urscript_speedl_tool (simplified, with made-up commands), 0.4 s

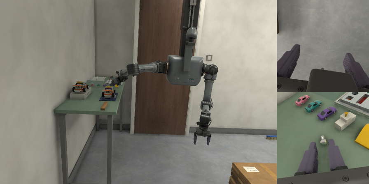R -266 432 1961, -65 55 52, 62 0 78, 25. L 544 742 1343, 0 100 0, -100 0 4, 94. Base. Camera 1325, 1 25 97, 100 -5 0

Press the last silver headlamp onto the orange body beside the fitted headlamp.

right: speedl(in_tool([0.000, -0.002, 0.078, 0.00, 0.00, 0.00]), a=5)
right: rq_move(188)
left: speedl(in_tool([0.000, 0.000, 0.000, 0.00, 0.00, 0.00]), a=5)
left: rq_move(0)
set_base([0.000, 0.000, 0.000])
